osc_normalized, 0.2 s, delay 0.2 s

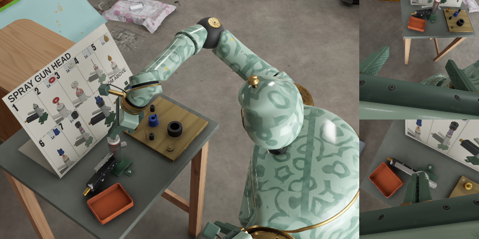R 603 -65 162, 46 18 -87, 36 -93 0, 3. L 276 272 316, 61 -45 -65, -59 -80 -1, 110. Base. Camera 213 651 1125, 17 -64 -75, -96 -27 1

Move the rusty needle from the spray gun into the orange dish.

[0.001, 0.000, 0.115, 0.000, 0.000, 0.000, 1.00, 0.000, 0.000, 0.000, 0.000, 0.000, 0.000, -1.00, 0.000, 0.000, 0.000]
